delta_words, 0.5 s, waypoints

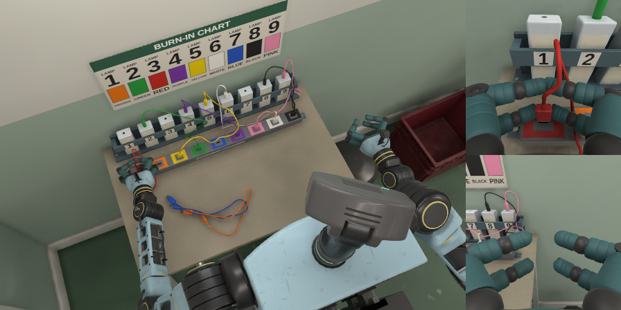R 373 1147 639, -37 8 92, 93 0 37, 21, tips 19 -19 109, 19 19 109, -19 19 109, -19 -19 109. L -335 1255 548, -34 32 88, 93 -1 36, 0, tips 19 6 106, 19 -4 104, -19 -12 108, -19 14 107. Base. Camera 2125, -1 91 41, 100 1 0

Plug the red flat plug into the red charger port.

R right 0i500500500m500500500r500500500 L right 1 down 2 near 1t500488491i500515487m500520481r500480481 B500500500
